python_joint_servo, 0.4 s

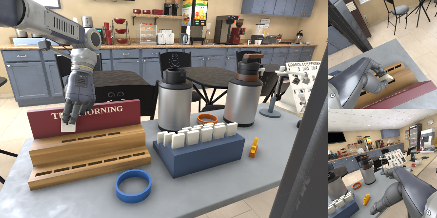R joints 29 -22 46 125 87 -87 -16, 298 -304 1050, 53 62 -58, 85 -45 28, 96, tips 15 -12 123, 21 106 124, 4 106 125, -13 107 122, -28 104 102. L joints 75 78 -107 82 85 -100 -131, 323 462 926, 4 38 -93, 83 51 24, 8, tips 16 -35 124, 24 -57 126, 6 -58 125, -10 -43 56, -22 -41 51. Torso joints 666. Base. Camera -141 107 1173, 91 14 -39, 16 -99 2
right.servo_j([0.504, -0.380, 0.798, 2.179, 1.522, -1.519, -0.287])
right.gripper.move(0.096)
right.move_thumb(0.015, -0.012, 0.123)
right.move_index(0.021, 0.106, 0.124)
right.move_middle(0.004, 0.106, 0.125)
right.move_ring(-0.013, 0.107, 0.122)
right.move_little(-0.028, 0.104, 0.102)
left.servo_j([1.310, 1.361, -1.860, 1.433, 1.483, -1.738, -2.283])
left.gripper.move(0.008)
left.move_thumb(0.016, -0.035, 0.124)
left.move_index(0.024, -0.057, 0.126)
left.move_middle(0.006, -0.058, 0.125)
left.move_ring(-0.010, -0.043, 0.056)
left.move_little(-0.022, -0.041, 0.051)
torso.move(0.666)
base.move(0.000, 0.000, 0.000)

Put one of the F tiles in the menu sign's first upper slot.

right.servo_j([0.504, -0.382, 0.796, 2.177, 1.521, -1.517, -0.291])
left.servo_j([1.311, 1.353, -1.885, 1.418, 1.451, -1.722, -2.346])
left.gripper.move(0.000)
left.move_thumb(0.017, -0.044, 0.121)
left.move_index(0.023, -0.051, 0.124)
left.move_middle(0.005, -0.052, 0.122)
left.move_ring(-0.011, -0.043, 0.056)
left.move_little(-0.022, -0.042, 0.051)
